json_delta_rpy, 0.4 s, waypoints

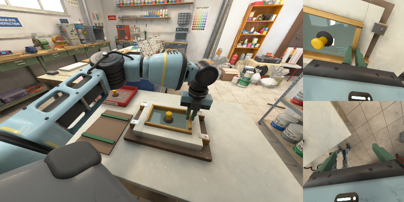R 429 -349 197, 0 0 -100, 0 -100 0, 110. L 571 96 89, 1 -1 -100, 34 -94 1, 12. Base. Camera 194 50 422, 66 46 -59, 57 -82 0

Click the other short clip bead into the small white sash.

{"right": {"position": {"x": 0.0, "y": -0.1, "z": 0.1}}, "left": {"position": {"x": 2.3, "y": -5.0, "z": -9.8}, "grip": 0.00}}
